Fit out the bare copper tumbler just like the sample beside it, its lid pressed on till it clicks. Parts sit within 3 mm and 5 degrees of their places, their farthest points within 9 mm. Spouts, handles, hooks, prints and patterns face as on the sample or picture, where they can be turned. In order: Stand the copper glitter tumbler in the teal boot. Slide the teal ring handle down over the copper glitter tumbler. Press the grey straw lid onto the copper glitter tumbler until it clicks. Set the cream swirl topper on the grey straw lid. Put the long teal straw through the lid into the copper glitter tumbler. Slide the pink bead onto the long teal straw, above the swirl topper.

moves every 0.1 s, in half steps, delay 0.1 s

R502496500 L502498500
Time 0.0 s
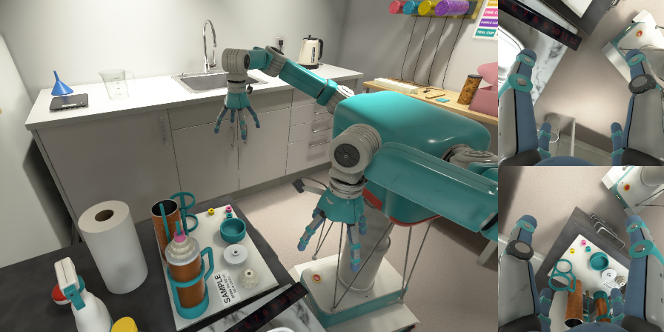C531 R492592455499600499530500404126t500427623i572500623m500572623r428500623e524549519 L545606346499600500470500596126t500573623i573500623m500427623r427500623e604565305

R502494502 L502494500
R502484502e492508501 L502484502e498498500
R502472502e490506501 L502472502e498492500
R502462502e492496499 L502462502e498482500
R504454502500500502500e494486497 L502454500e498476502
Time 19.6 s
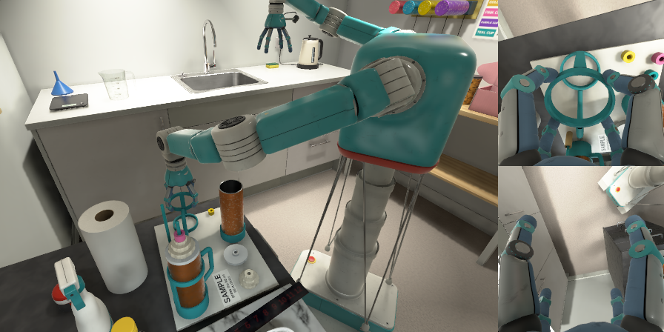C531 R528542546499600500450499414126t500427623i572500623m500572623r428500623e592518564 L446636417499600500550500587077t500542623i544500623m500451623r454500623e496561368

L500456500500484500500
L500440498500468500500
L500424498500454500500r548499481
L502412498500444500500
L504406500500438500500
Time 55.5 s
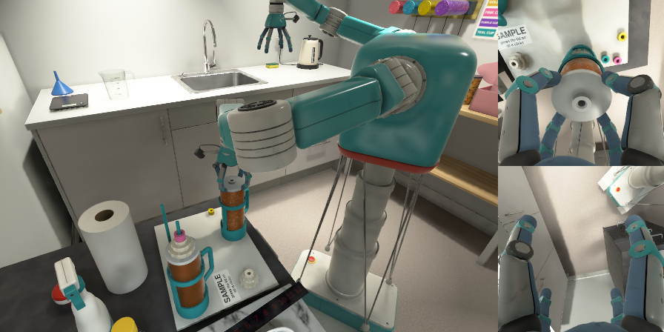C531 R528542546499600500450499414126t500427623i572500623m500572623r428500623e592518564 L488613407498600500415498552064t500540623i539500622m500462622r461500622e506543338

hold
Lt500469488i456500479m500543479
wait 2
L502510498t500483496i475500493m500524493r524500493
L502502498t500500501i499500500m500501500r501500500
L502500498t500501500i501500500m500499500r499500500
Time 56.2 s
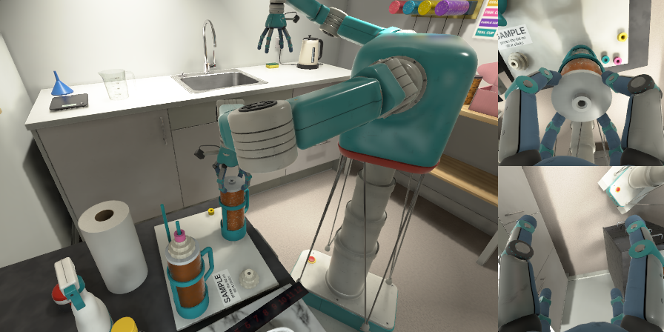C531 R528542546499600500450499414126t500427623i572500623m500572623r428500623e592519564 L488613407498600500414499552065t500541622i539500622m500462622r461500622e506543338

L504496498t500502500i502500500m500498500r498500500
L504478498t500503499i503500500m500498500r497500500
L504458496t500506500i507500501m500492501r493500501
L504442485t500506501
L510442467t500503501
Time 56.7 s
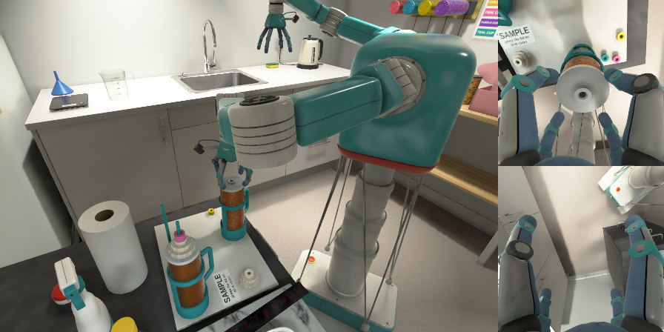C531 R528542546499600500450499414126t500427623i572500623m500572623r428500623e592518564 L489606405498600500415499552079t500548623i546500623m500455623r454500623e507539336

L516476444
L524516425
L526544414500494498500
L526558412500488500500
L524566413500482500500
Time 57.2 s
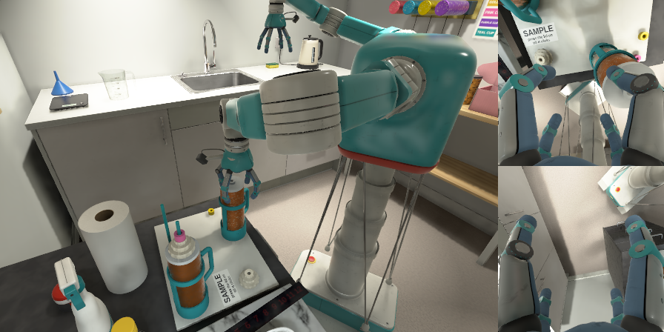C531 R528542546499600500450499414126t500427623i572500623m500572623r428500623e592518564 L494611386499600500412499548082t500548623i548500623m500452623r452500623e519528325

L524570415500478500500
L523574423500476500500
L522580429500476500500
L517588442500476500500
L513592454500478500500
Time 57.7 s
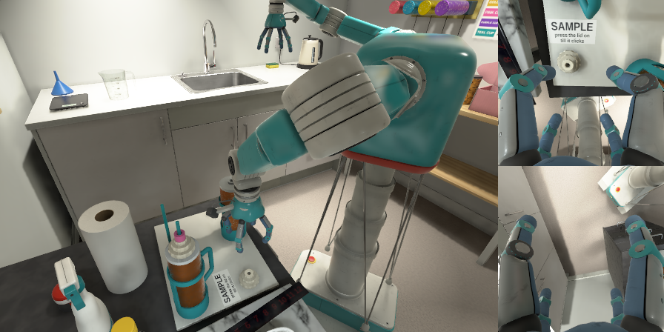C531 R528542546499600500450499414126t500427623i572500623m500572623r428500623e592518564 L500632366499600500404499529082t500548623i548500623m500452623r452500623e525529320

L509576473500482500500
L505552489500490500500
R502498500 L502526498498496500500
L502508498
hold
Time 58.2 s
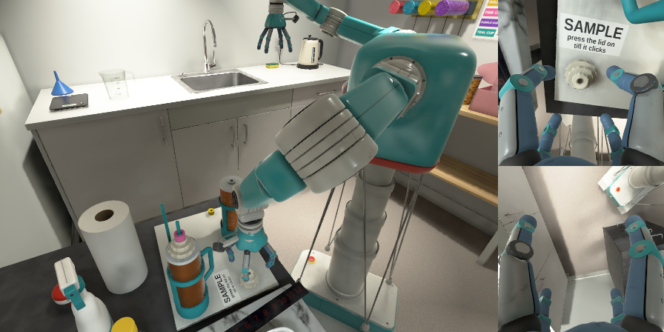C531 R528542546499600500450499414126t500427623i572500623m500572623r428500623e592518564 L501645363499600499402500520082t500548623i548500623m500452623r452500623e523538320

hold
L500500498t500496500i496500500m500504500r504500500
L498506498t500495500i495500500m500505500r505500500e493502507
L498514496502498500500t500495500m500505500e493508505
L498518496t500495500i495500500m500505500r505500500
L500524496t500495500i495500500m500505500r505500500
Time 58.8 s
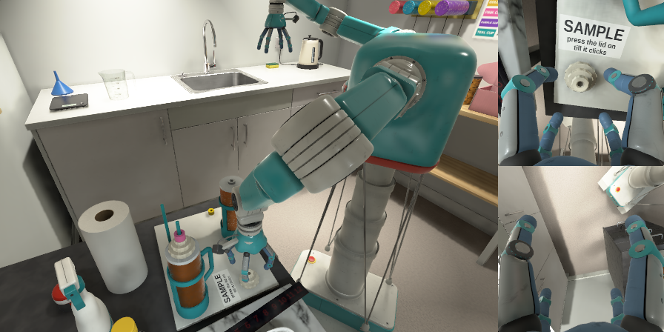C531 R528542546499600500450499414126t500427623i572500623m500572623r428500623e592518564 L500647362499600499402499519074t500544623i544500623m500456623r456500623e523539321

L500526498t500495500i495500500m500505500r505500500
L500526500t500495500i495500500m500505500r505500500
L502522500t500495500i495500500m500505500r505500500
L502516500t500494500i495500500m500505500r505500500
L502514500t500494500i494500500m500505500r505500500
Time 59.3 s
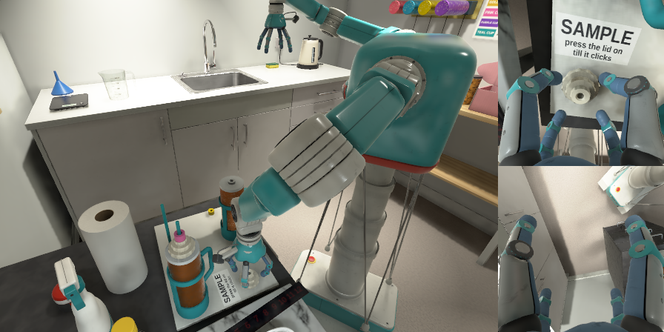C531 R528542546499600500450499414126t500427623i572500623m500572623r428500623e592518564 L500655362499600500402500519059t500536623i537500624m500463623r463500623e522545322

L500510500t500494500i494500500m500505500r505500500
L500508500t500494500i494500500m500505500r506500500
Lt500494500i494500500m500505500r506500500
L502500498t500494500i494500500m500505500r506500500
Lt500494500i494500500m500505500r506500500
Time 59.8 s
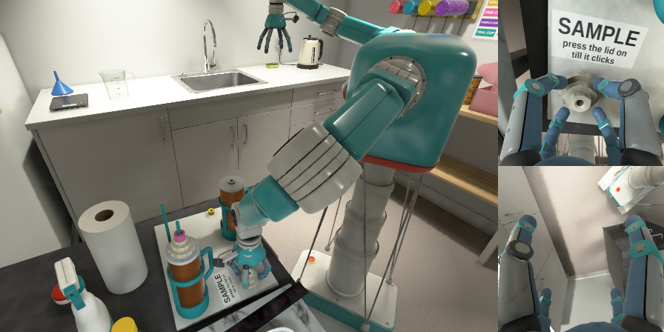C531 R528542546499600500450499414126t500427623i572500623m500572623r428500623e592518564 L500658362499600500402499519043t500527623i529500624m500470623r470500623e522547322

Lt500494500i494500500m500505500r506500500
Lt500494500i494500500m500505500r506500500
Lt500499500i494500500m500501500r506500500
Lt500495498i493500498m500506498r506500498
Lt500487494i482500492m500518493r517500492
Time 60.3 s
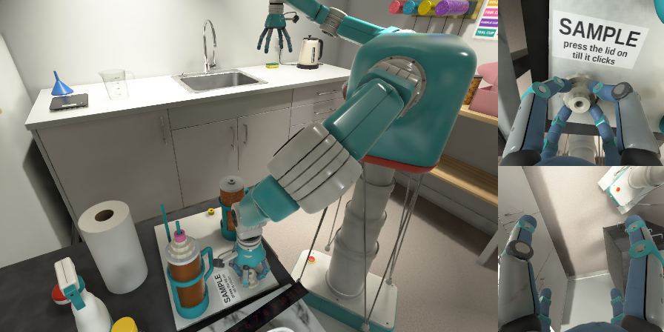C531 R528542546499600500450499414126t500427623i572500623m500572623r428500623e592518564 L500657362499600500402499519035t500522624i524500624m500474624r476500624e522547322

Lt500480489i473500484m500528486r527500485
Lt500479488i470500482m500530484r529500483
L502494500
L502482500
L500466500t500480489
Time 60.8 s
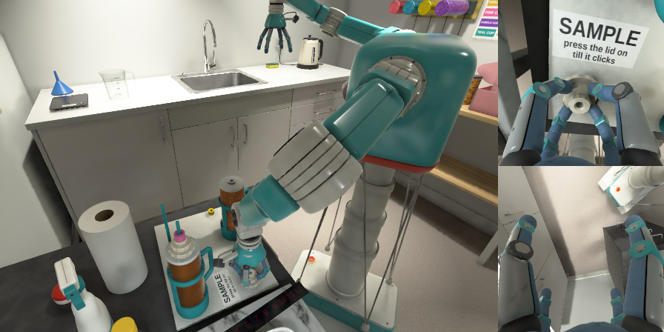C531 R528542546499600500450500414126t500427623i572500623m500572623r428500623e592518564 L500656362499600500402500519031t500520623i522500623m500475623r477500623e522546322

L498440504
L497416508
L496398517
L495394525
L490394537
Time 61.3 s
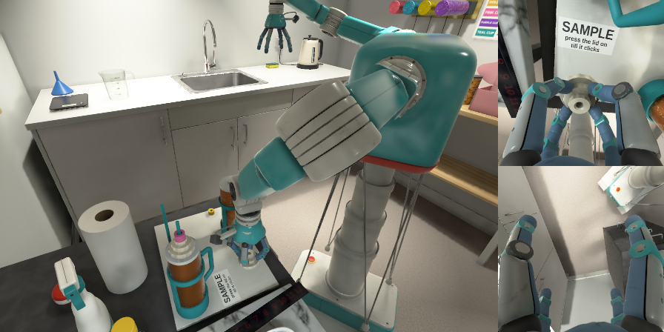C531 R528542546499600500450500414126t500427623i572500623m500572623r428500623e592518564 L499634365499600500402499519031t500520623i522500623m500475623r477500623e524530320

L487398548
L484406556
L483412564
L480422573
L479428581
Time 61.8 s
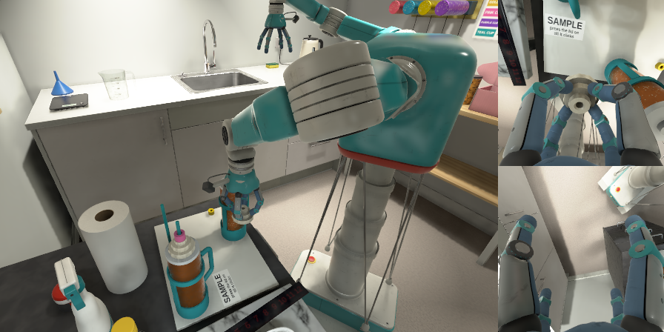C531 R528542546499600500450500414126t500427623i572500623m500572623r428500623e592518564 L495610381499600500402499519031t500520623i522500623m500475623r477500623e523524323

L476432587
L476442587e443536547
L477462583
L482486572
L489514546
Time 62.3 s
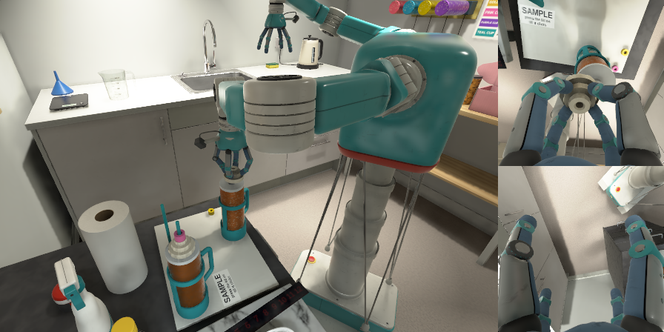C531 R528542546499600500450499414126t500427623i572500623m500572623r428500623e592518564 L489598404500600500402500519031t500520623i522500623m500475623r477500623e508535335

L494530521
L499522506
hold
L502498500
hold
L502498498
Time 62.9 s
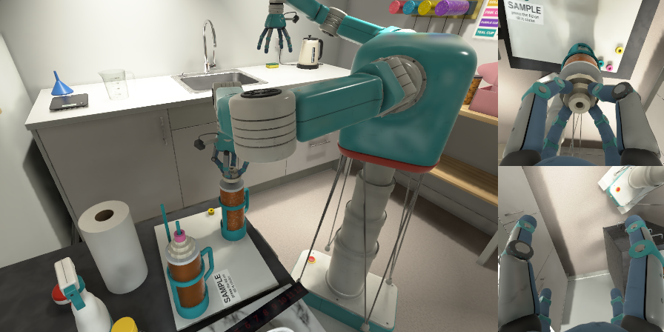C531 R528542546499600500450499414126t500427623i572500623m500572623r428500623e592518564 L488603407500600500402500519031t500520623i522500623m500475623r477500623e506538338

L500502498500502500500
L500508500
L500512500
L502514500
L502516498
L502516498
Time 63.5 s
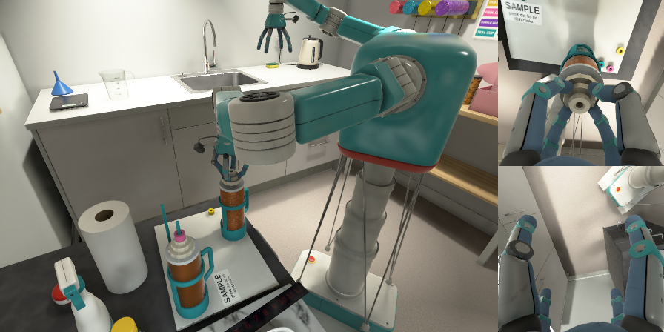C531 R528542546499600500450499414126t500427623i572500623m500572623r428500623e592518564 L488606407500600500402500520031t500520623i522500623m500475623r477500623e506541338

L502510500
hold
hold
L502504500500500498500t500485493i478499489m500523489r522499489
L502502500t500495498i492500497m500508497r508500497
L502500500t500501500i501500500m500499500r499500500
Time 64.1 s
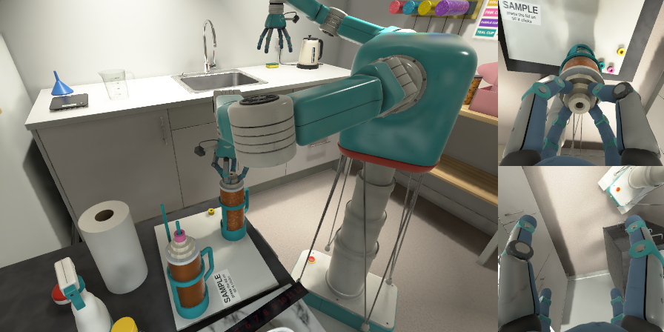C531 R528542546499600500450499414126t500427623i572500623m500572623r428500623e592518564 L487607407500600500402500520031t500520623i523500623m500475623r478500623e506541338

L502498500t500502500i502500500m500498500r498500500
L502488498t500503500i503500500m500497500r497500500
L502474498t500504500i503500500m500496500r496500500
L495452493t500509500i507500500m500492500r492500500
L486436481m500495500r494500500
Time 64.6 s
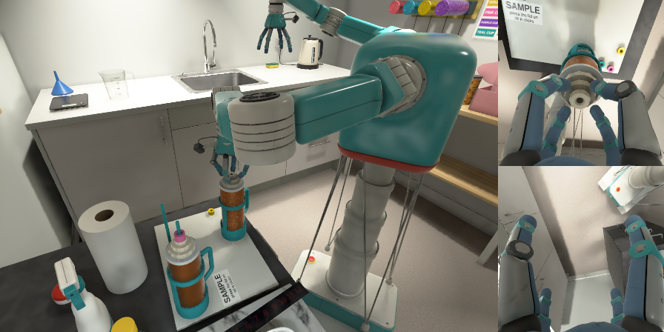C531 R528542546499600500450499414126t500427623i572500623m500572623r428500623e592518564 L487602406500600500402500520043t500526623i528500624m500470623r472500623e506538337

L469440459m500498500
L453452441
L441462428m500501500
L439468424
L439472424
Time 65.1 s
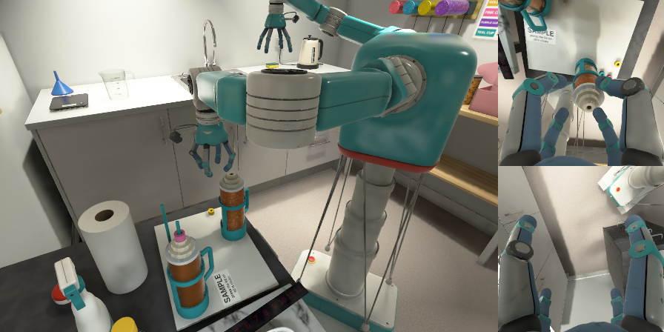C531 R528542546499600500450499414126t500427623i572500623m500572623r428500623e592518564 L474590391500600500402500520051t500532623i532500624m500468623r468500623e513529330

L439476422
L437478421
L439480422500500502500
L441488426
L446498432
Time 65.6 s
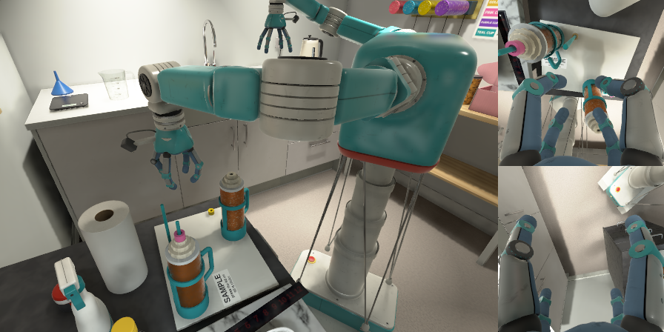C531 R528542546499600500450499414126t500427623i572500623m500572623r428500623e592518564 L457585370500600500402500520051t500532623i532500624m500468623r468500623e516526328

L460512450
L478520470
L493514489
L500504496
hold
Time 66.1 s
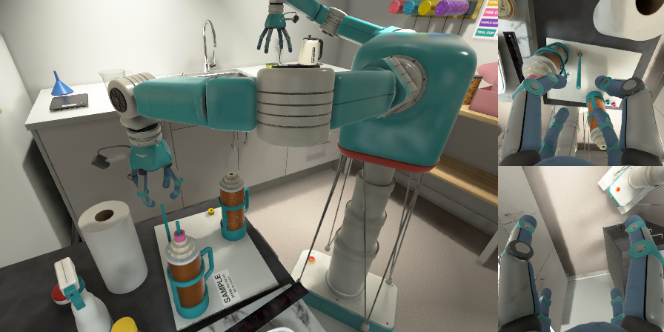C531 R528542546499600500450499414126t500427623i572500623m500572623r428500623e592518564 L451589363500600500402500520051t500532623i532500624m500468623r468500623e515528329

hold
L502504498t500496500i495500500m500504500r504500500
L502510496t500495500i494500500m500505500r505500500
L504520496500498500500t500495500m500505500r505500500
L504528498t500495500i494500500m500505500r505500500
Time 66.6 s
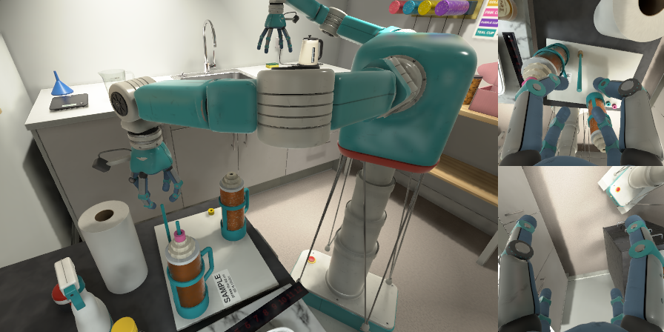C531 R528542546499600500450499414126t500427623i572500623m500572623r428500623e592518564 L451591362500600500402500519042t500528623i528500624m500472623r472500623e515529328

L502532498t500495500i494500500m500505500r505500500
L502532498t500495500i494500500m500505500r505500500
L502528500t500495500i494500500m500505500r505500500
L502522500t500495500i494500500m500505500r505500500
L502516500t500495500i494500500m500505500r505500500
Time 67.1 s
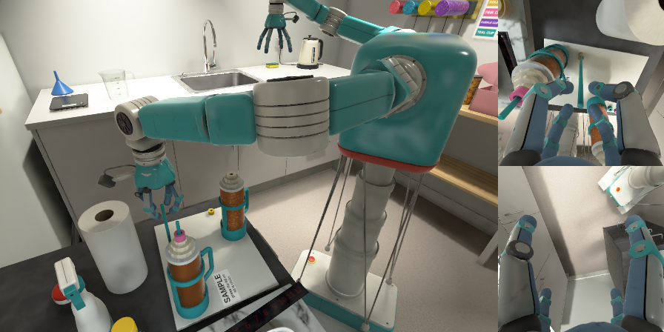C531 R528542546499600500450499414126t500427623i572500623m500572623r428500623e592518564 L451599362500600500402500519030t500521623i521500624m500478623r478500623e514531329

L502510500t500495500i494500500m500505500r505500500
L502504500t500495500i493500499m500505500r505500500
Lt500495500i493500499m500505500r506500500
Lt500495500i494500500m500505500r506500500
Lt500495500i495500500m500506500r506500500
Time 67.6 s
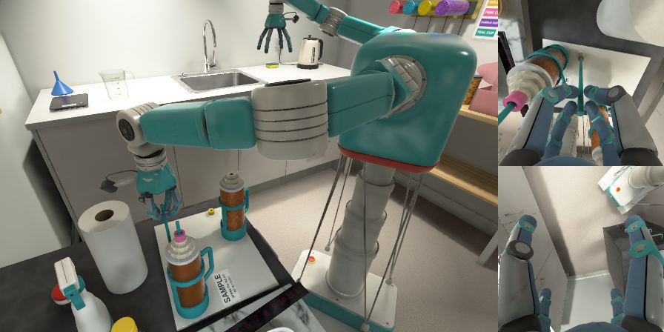C531 R528542546499600500450499414126t500427623i572500623m500572623r428500623e592518564 L451602362500600500402500519014t500513623i511500623m500485623r486500624e514533329

Lt500495500i495500500m500506500r506500500
Lt500495500i494500500m500506500r506500500
Lt500495500i494500500m500506500r506500500
Lt500499499i497500499m500503499r503500499
Lt500492495i487500492m500512493r513500492
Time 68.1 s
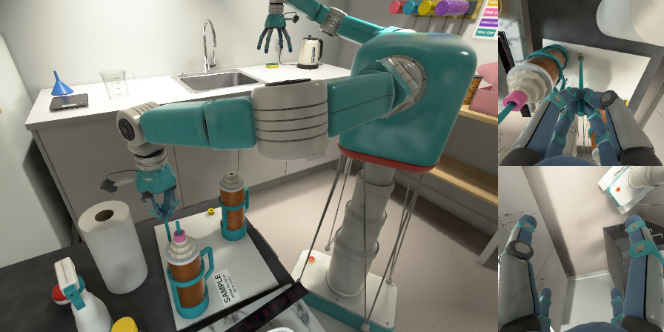C531 R528542546499600500450499414126t500427623i572500623m500572623r428500623e592518564 L451601362500600500402500519004t500508624i508500625m500490625r490500625e514533329

Lt500486490i478500484m500522485r523500484
Lt500481486i472500477m500527479r529500477
Lt500482487i473500478m500526480r528500478
L502496500t500483489i474500480
L500484500m500525481r528500479
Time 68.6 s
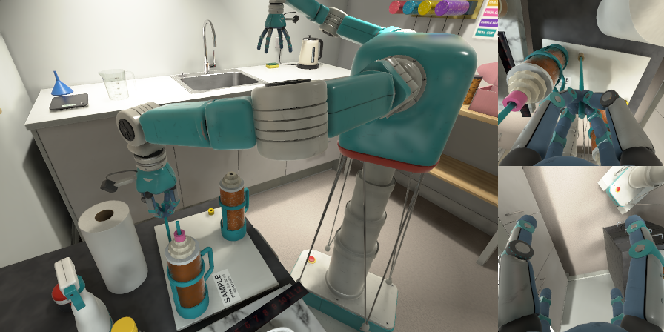C531 R528542546499600500450499414126t500427623i572500623m500572623r428500623e592518564 L452602362500600500402500519001t500506622i505500623m500492623r491500624e514533329

L500468498
L502444498
L502420500
L502402502
L507396507
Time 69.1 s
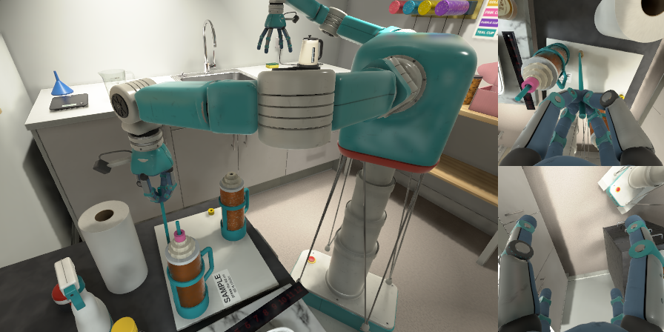C531 R528542546499600500450500414126t500427623i572500623m500572623r428500623e592518564 L451588362500600500402500519001t500506622i505500623m500492623r491500624e515529328

L521400522t500488493i482500488m499518488r522500486
L533408539m499518488
L544420551m499518489
L553428562m499518488r523500485
L556436566
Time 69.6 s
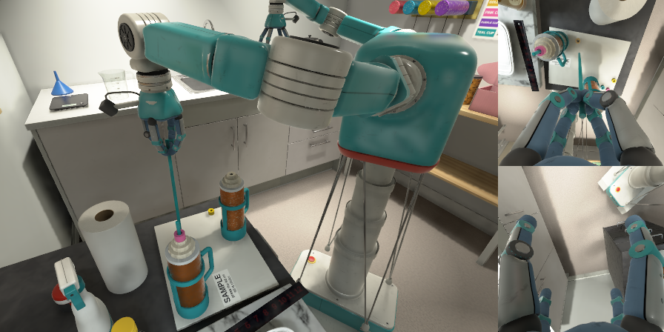C531 R528542546499600500450500414126t500427623i572500623m500572623r428500623e592518564 L461562374499600500402499519001t500506623i505500623m500492623r490500624e517520329

L556436566m499518488
L556436568500500500500m499518488e484488520
L556438568m499518488
L558438568m498518488
L558442568m498518488e474482537
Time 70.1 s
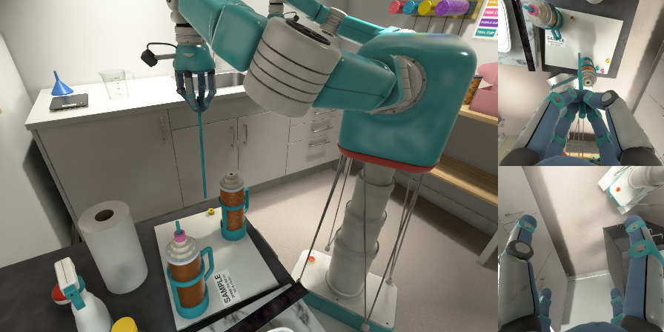C531 R528542546499600500450500414126t500427623i572500623m500572623r428500623e592518564 L474547390499600500402499519001t500506623i505500623m500492623r491500624e513518333

L556450566m498518488e478472539
L553462562m498518488e482472536
L539486546m498518488e491478523
L523506526t499489493m498518488r523500484e497488510
L511508509t499489493m498518488
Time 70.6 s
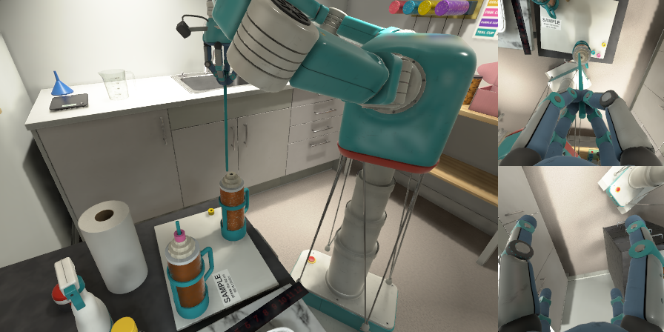C531 R528542546499600500450499414126t500427623i572500623m500572623r428500623e592518564 L487539406499600500402499519001t500506623i505500623m500492623r491500624e508512342

L504502502t499489493m498518488
Lt499489493m498518488
Lt499489493m498518488
Lt499489493m497518488
L502502500502500500500t499489493m497518488
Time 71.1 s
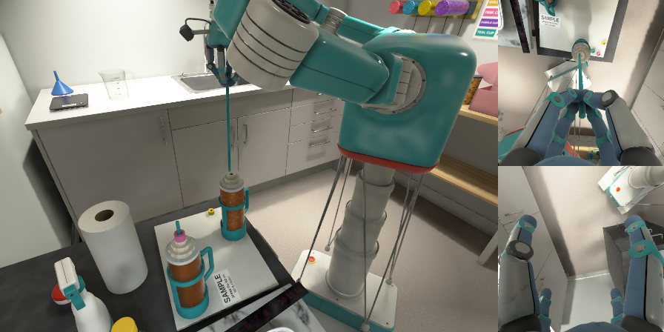C531 R528542546499600500450499414126t500427623i572500623m500572623r428500623e592518564 L488540407500600500402500519001t500506623i505500623m500492623r491500624e508512342

L504506500504500500500t499489493m497518488
L506508499506500499500t499489493i482500488m497518488
L506508499506500499500t499489493m497518488
Lt499489493m497518488
Lt499489493m497518488
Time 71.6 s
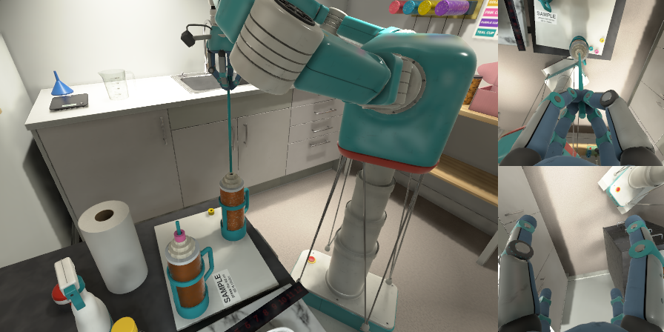C531 R528542546499600500450499414126t500427623i572500623m500572623r428500623e592519564 L488542407500600504402499519001t500506622i506500623m500492623r491500624e509513340

Lt499489493m497518488
Lt499489493m497518488
L502498498t499489493m497518488
L502502498t499489493m497518488r524500484
L502506498t499489493m497518488
L502508498t499489493m497518488
L502508498t499489493m497518488
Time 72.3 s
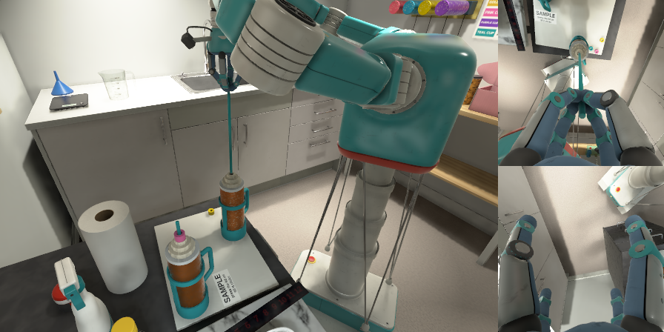C531 R528542546499600500450499414126t500427623i572500623m500572623r428500623e592519564 L488543407500600504402499519001t500506622i506500623m500492623r491500624e509513339

L502506498t499489493m497518488
L502506500t499489493m497518488
Lt499489493m497518488r524500483
Lt499489493m497518488
Lt499489493i483500488m496518488
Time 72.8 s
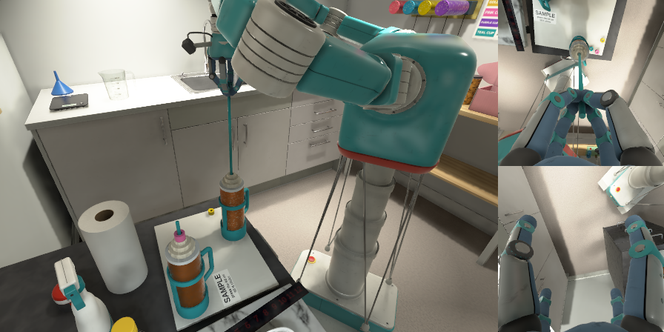C531 R528542546499600500450499414126t500427623i572500623m500572623r428500623e592519564 L488545407500600504402499519001t500506622i506500623m500492623r491500624e510513339

Lt499489493m496518488
L502500498t499489493m496518488
L502508498t499489493m496518488r524500483
L502516498t499488493i482500488m496519488r525500483
L500520498t499488493i481500488m496519488r525500482
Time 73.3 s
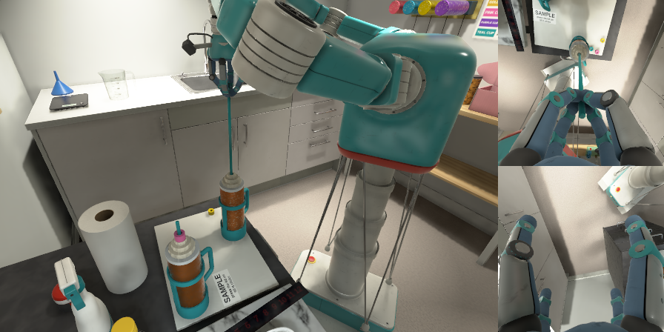C531 R528542546499600500450499414126t500427623i572500623m500572623r428500623e592519564 L488547407500600504402499519001t500506622i506500623m500492623r491500623e510514338

L500524500t499488492i481500487m496520487
L502532500t499487492i480500487m496520487r526500481
L502544498t499487492i480500486m496521486
L502562498t499487492i479500486m496521486r527500480
L502576498t499485490i477500483m496524483r529500477
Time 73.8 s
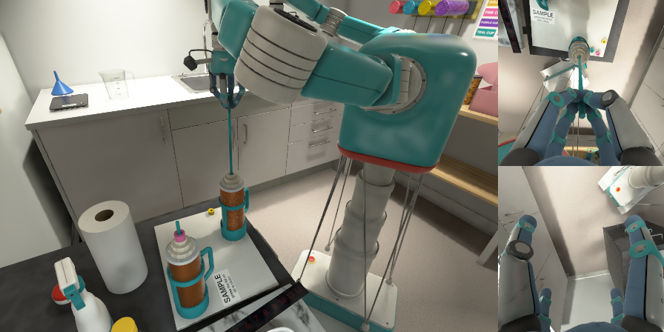C531 R528542546499600500450499414126t500427623i572500623m500572623r428500623e592518564 L488557407500600504402499519001t500506622i506500623m500492623r491500623e510517337

L502584498t499484490i475500482m496525482r530500476
L502586498t499484490m496525482r529500477
L502586500t499484490m496525482
L500588500t499484490m496525482
L500586500t499484490m496525482
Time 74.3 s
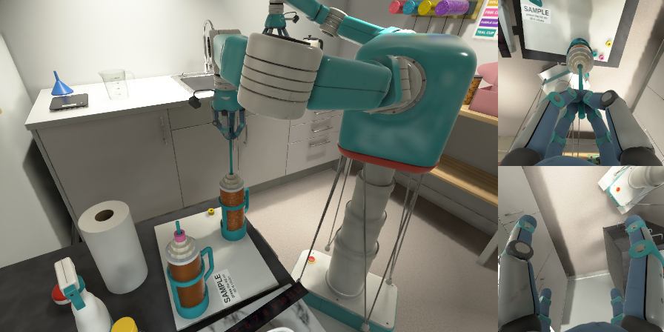C531 R528542546499600500450499414126t500427623i572500623m500572623r428500623e592519564 L488579407500600504402499519001t500506622i506500623m500492623r491500623e509524336

L502582498t499484489m496525482
L502566498t499484489m496525482e493522505
L502548500t499484489i476500482m496525482e494516503
L500524500t499484489m496525482e496506504
Lt499484489m496525482
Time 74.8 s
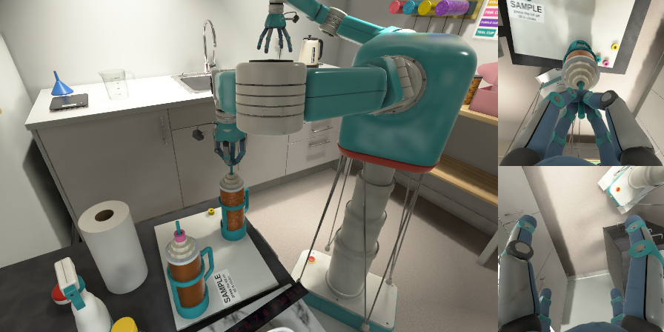C531 R528542546499600500450499414126t500427623i572500623m500572623r428500623e592518564 L488596407500600504402499519001t500506622i506500623m500492623r491500623e508528336

L500498500502500500500t499485490m496525482
Lt499484490m496525482
Lt499484490m496525482
Lt499484489m496525481
Lt499484489m496525482
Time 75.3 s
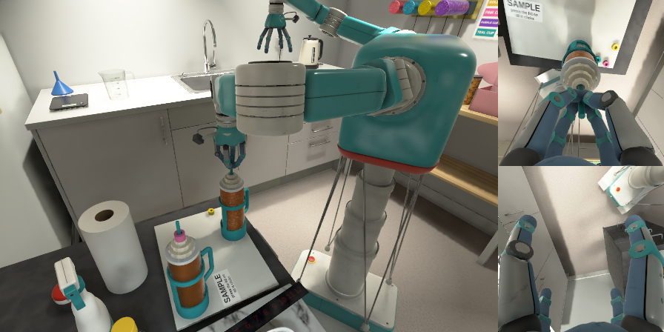C531 R528542546499600500450499414126t500427623i572500623m500572623r428500623e592519564 L488597407500600504402499519001t500506623i506500623m500492623r491500623e508528336

L502500498t499484489m496525482
L502504498t499484489m496525481
L502506498t499484489m496525481
L500506500t499484489m496525482
L500506500t498485489m496525481
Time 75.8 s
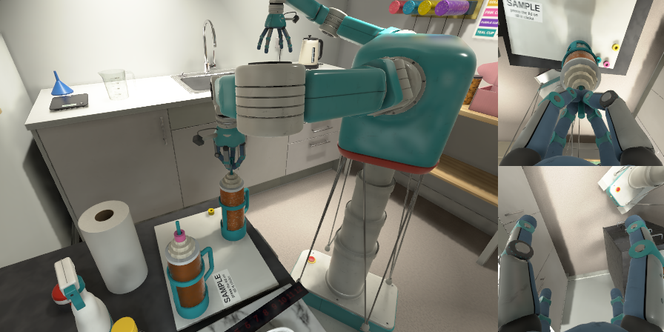C531 R528542546499600500450499414126t500427623i572500623m500572623r428500623e592519564 L488598406500600504402499519001t500506622i506500623m500492623r491500623e508529336

L502506500t498485489m496525481
L502506500t498484489m496525481
Lt498485490m496525482
Lt498485490m496525482
Lt498484490m496525482
Lt498485490m496525482
Lt499488493i481500488m498519488r523500484
Lt500496498i493500497m499507497r509500496
L502502498t500501500i501500500m500499500r499500500
L502500498t500502500i502500500m500498500r498500500
L502496498t500503499i503500499m500497499r497500499
